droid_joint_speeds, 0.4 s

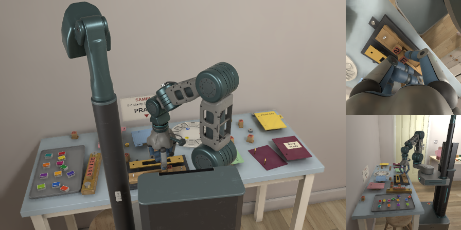R joints 48 -91 -8 138 0 50 -50, 348 39 82, 0 0 -100, -5 100 0, 0, tips 0 22 129, 19 0 159, 0 -17 95, -18 0 159. Torso joints 504. Base. Camera -686 68 920, 85 -6 -52, -10 -99 -4

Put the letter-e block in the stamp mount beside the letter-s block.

[0.00, 0.01, 0.02, 0.02, 0.00, -0.04, 0.00, 1.00, 0.000, 0.000, 0.000, 0.000, 0.000, 0.000, 0.000, 0.000, 0.000, 0.000, 0.000, 0.000, 0.000, 0.000, 0.000, 0.000]
